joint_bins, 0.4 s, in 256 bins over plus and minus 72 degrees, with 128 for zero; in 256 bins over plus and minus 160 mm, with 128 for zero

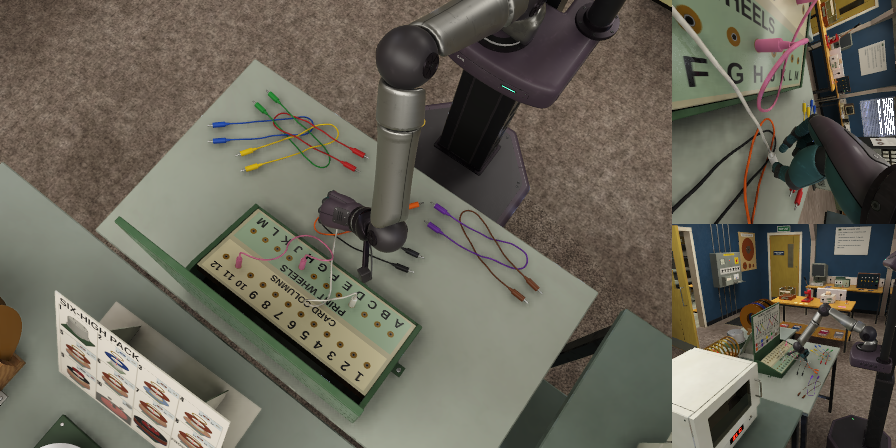R joints 7 69 22 83 108 -73 -70, 526 -70 857, -44 -21 -87, 43 -90 0, 8, tips 15 31 124, 16 64 126, 6 43 75, -10 40 66, -22 39 60. Torso joints 790. Base. Camera 908 222 2192, -25 -20 -95, -61 80 -1

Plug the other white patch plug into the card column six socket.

127 132 127 126 127 129 130 20 128 128 128 128 128 128 128 128 128 128 128 128 128 128 128 128 128 128 128
